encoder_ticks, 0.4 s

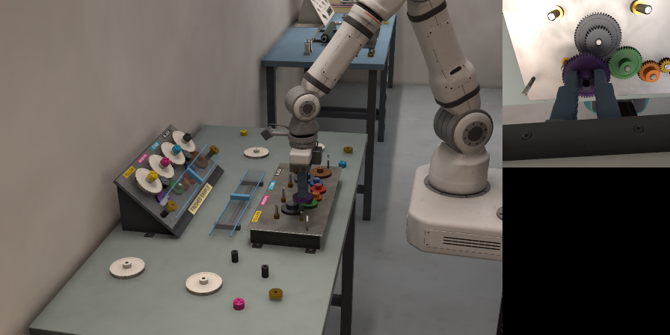R joints -30 18 124 0 38 26, 421 206 113, 0 0 -100, 8 -100 0, 16. Torso joints 503. Base. Camera 105 1619 823, 28 -87 -41, -96 -29 -3
1709,2249,3460,2044,2484,2341,16,503,0,0,2048

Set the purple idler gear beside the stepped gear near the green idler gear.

1672,2282,3443,2050,2465,2373,0,503,0,0,2048
